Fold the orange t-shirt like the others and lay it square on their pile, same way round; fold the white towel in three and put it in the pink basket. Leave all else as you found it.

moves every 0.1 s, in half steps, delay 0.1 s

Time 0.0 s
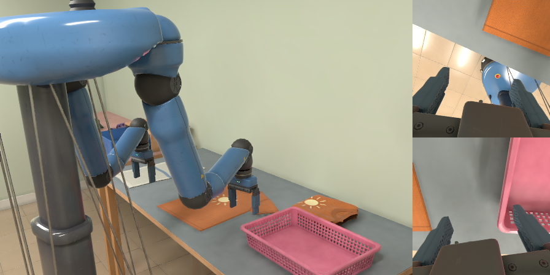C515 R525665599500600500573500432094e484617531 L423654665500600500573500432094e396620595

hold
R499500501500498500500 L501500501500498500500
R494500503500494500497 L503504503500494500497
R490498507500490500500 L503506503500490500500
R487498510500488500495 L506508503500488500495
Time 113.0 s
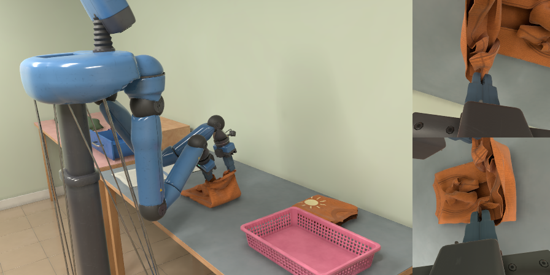C515 R493658671515582555565534432004e443650583 L518658693525596511434509575004e433638681

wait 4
R495500504502500501500 L495500504498500499500
R491500511 L491500511497498501500
R485500517501498503500 L487500518496498500500
R480500521502498504500 L485500521496498500500
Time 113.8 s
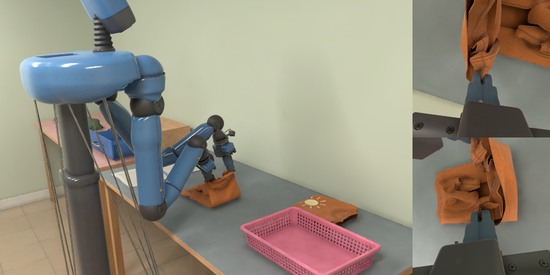C515 R491658673514582556565535432004e444650584 L517658694525596509434510574004e432638683

R477500526502498504500 L479502527496496500500
R475502529502498504500 L475502529496496500500
R470502533504498505500 L471504536494496499500
R465504537505498508500 L469506539493496500500
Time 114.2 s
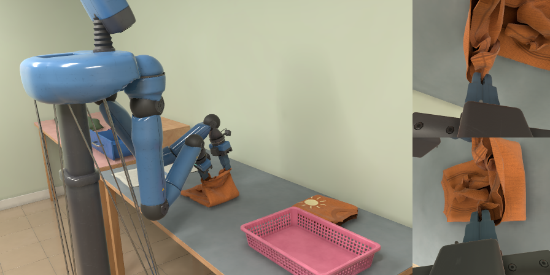C515 R487659678511582557565537434004e445650585 L513658699525597507432512573004e429640685

R464506539505498508500 L469506542493494500500
R465506537503496507500 L470508540491494499500
R467506538503496507500 L469510539493496500500
R468510537503498507500 L470510538494496501500
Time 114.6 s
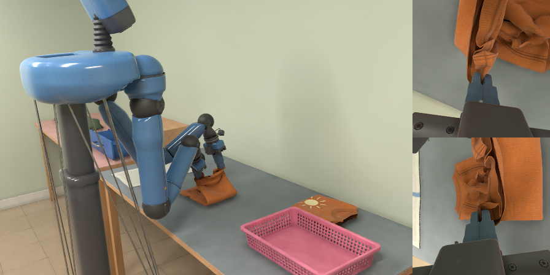C515 R479660687506580559564543436004e447650588 L506660709526597501429518569004e423642689

R467516534501498506500 L470516538493496500500
R469518535500498507500 L470520538493496500500
R469522535500498507500 L472522537496496500500
R469526535500498507500 L472526537494496501500
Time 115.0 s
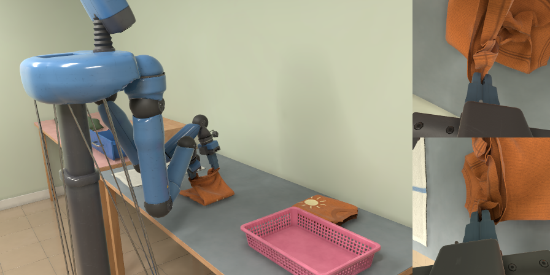C515 R472664695501580560563546437004e448650592 L499664717525597497427521566004e418644691

R470528533500496507500 L472528534494496501500
R471528532500496507500 L475530534494496501500
R472528530501498506500 L476530532494498501500
R473528528500498504500 L476530532496496502500
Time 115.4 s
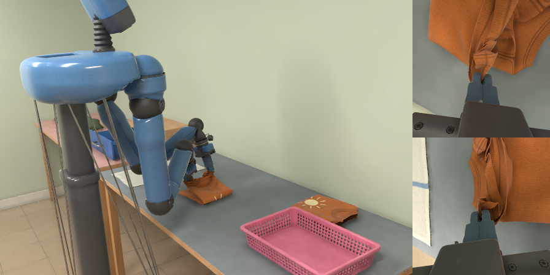C515 R465670703495580560562549439004e448650595 L493670725525597494426523563004e414645693

R476528527498498503500 L477530530497496501500
R476530527498500503500 L478530529497498501500
R480530525498500503500 L480530525499498502500
R482524522498498503500 L483528520499498502500
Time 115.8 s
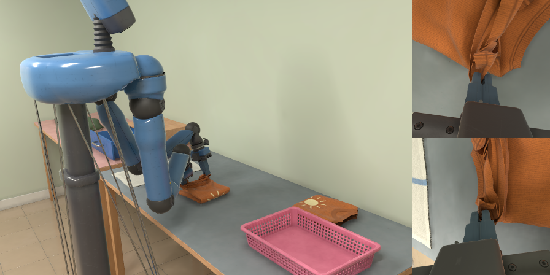C515 R461676708493581559561550438004e448649598 L489676731524597492424524561004e412645694

R486520515 L485524517499498502500
R488518512499500502500 L489520514499498502500
R492514509499500502500 L492516509
R493510507 L494510506
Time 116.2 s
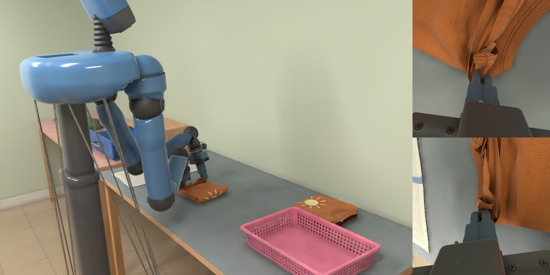C515 R457682712491582557560550438004e449649601 L485683735523597491423524559004e410646695

L497504505
R500502500
hold
hold
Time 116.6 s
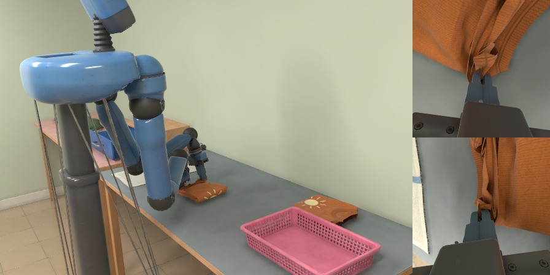C515 R457683713491581557560550438004e449649602 L485684736523597491423524559004e409646695

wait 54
R497500501499500502505 L500502500499500502505
R496500502499500502514 L501502503499500502514
R496498507 L497500505
R496496507500500500518 L494500506500500500518
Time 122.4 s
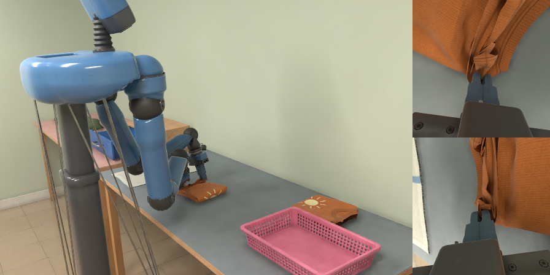C515 R456683713491582557560550438004e449649603 L485684736522597490423523559004e410646695

R494496506 L493498507
R493494507500500500503 L493496507
R492490509 L493488507
R492484509 L492482509500500500504
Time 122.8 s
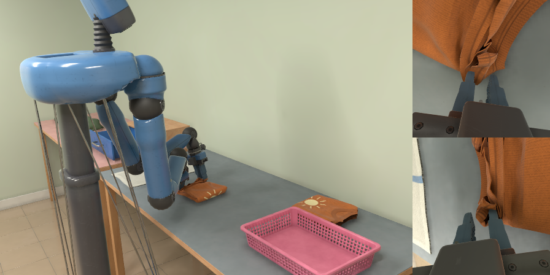C515 R455682715491582557560550438024e449648604 L483683738522597490423523559022e410646696

R492478509 L494476510
R492472509500500500504 L495470509
R497468505 L497466505
R501466498499500497500 L500466500
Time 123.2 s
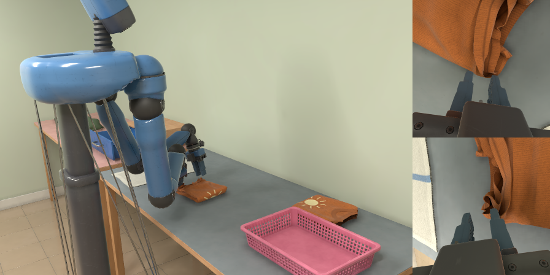C515 R453677717491582557560550438028e449648606 L482678740522597490423523559026e410645697

R507474493499498494500 L505476491503500499500
R510486487497496493500 L509486485504502500504
R518490478495496490500 L517488476506506501500
R525490471493494484503 L523486470510508504505
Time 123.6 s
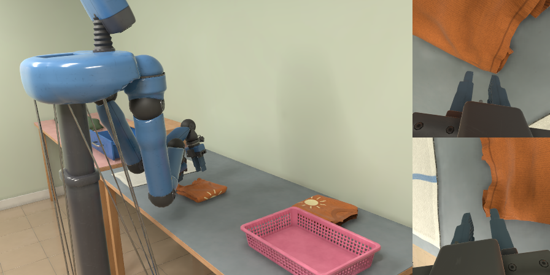C515 R455672715493583555563546438028e449648607 L483673738522597492424522561027e412645696

R532490463493492481500 L529488461511508505500
R536492461491492480504 L533490457512508503500
R536496457488492481500 L535494455510510504500
R536500457485492482505 L533500454507510507500
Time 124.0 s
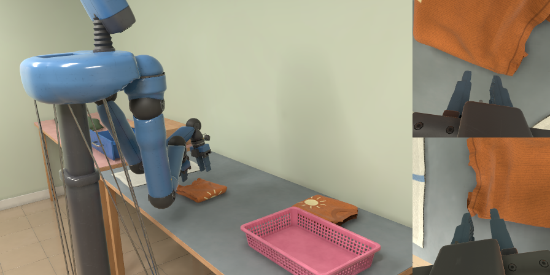C515 R462670707502587550572533439032e449649604 L490670729519598500427514567031e416644693

R538506458484492483500 L533506454505510508503
R538510458483492485500 L536510454505510508500
R539514456482492487500 L537514452505508508500
R540518454482492487500 L535518451504508509500
